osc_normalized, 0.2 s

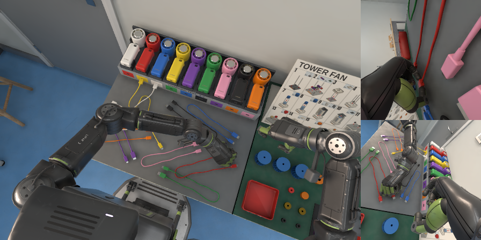R 429 -350 221, 0 0 -100, 28 96 1, 26, tips 16 19 106, 16 75 108, 6 44 74, -10 40 66, -21 39 60. L 404 -268 2, 46 -58 -67, 79 62 1, 7, tips 17 -30 106, 18 -62 107, 6 -43 74, -10 -40 66, -21 -39 60. Base. Camera 167 -133 951, 30 10 -95, 35 -94 1

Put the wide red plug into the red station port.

[0.000, 0.000, 0.000, 0.000, 0.000, 0.000, 0.46, 0.000, 0.000, 0.000, 0.000, 0.000, 0.000, 0.000, 0.000, 0.000, 0.000, 0.000, 0.000, 0.000, 0.000, 0.000, 0.004, -0.001, 0.029, 0.000, 0.000, 0.000, 1.00, 0.000, -0.030, -0.009, 0.007, 0.031, -0.010, 0.000, 0.000, -0.006, 0.000, 0.000, -0.006, 0.006, 0.006, -0.006, 0.000, 0.000, 0.000]
